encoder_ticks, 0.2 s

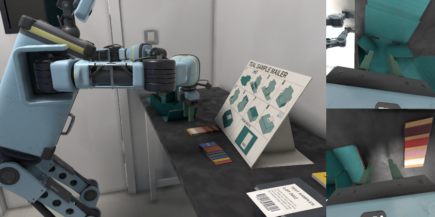R joints 117 28 -95 86 -89 81 -125, 561 -126 870, 1 7 -100, 4 -100 -7, 44. L joints 116 46 -88 96 -83 82 -40, 538 215 904, -1 -21 -98, 100 2 -2, 42. Torso joints 386. Base. Camera 187 -1104 1235, 25 92 -30, 96 -27 -5
3379,2372,970,3032,1034,2967,631,44,3363,2577,1051,3135,1103,2977,1590,42,386,0,0,2048

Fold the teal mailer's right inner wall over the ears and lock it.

3366,2383,986,3033,1048,2945,618,45,3359,2575,1048,3133,1099,2972,1589,42,386,0,0,2048
